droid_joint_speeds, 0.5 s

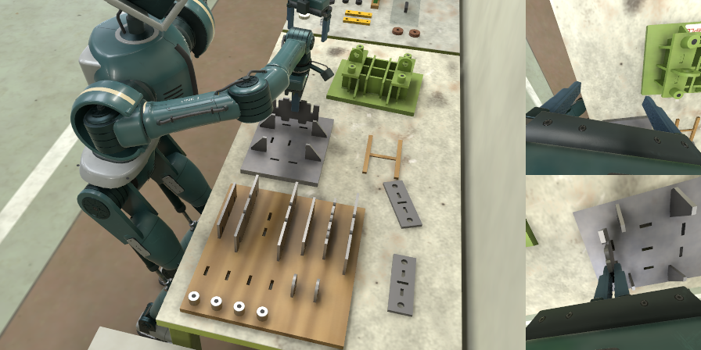R joints 100 -17 -97 69 -77 84 85, 384 176 937, 0 0 -100, 0 -100 0, 6. L joints 0 115 2 108 -66 85 -94, 360 440 1019, -1 1 -100, 93 -36 -1, 110. Torso joints 344. Base. Camera 589 -1012 1875, -17 68 -71, 97 25 0

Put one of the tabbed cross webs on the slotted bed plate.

[-0.03, 0.04, -0.03, 0.03, -0.02, -0.03, -0.01, 1.00, 0.00, 0.00, 0.00, 0.00, 0.00, 0.00, 0.00, 0.00, 0.000, 0.000, 0.000, 0.000]
